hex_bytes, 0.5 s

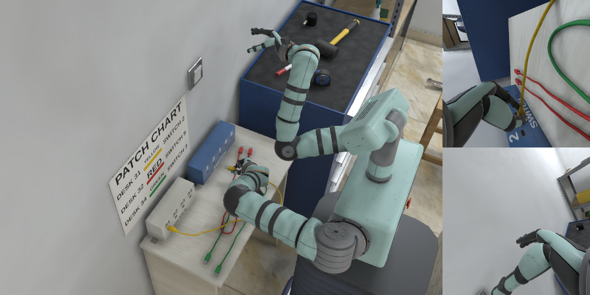R 87 947 1272, -96 21 17, 17 -3 99, 81, tips 13 -10 103, 18 89 104, 3 90 105. L 33 1449 1142, -68 68 28, -38 -1 -92, 4, tips 13 -27 104, 13 -50 105, 6 -37 54. Camera 2310, -1 76 65, 100 1 0

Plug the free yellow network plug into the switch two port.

8017FC8048008008000008008008008008008008008008007047FB9788F67FD8D8FFF800800800800800800800800800
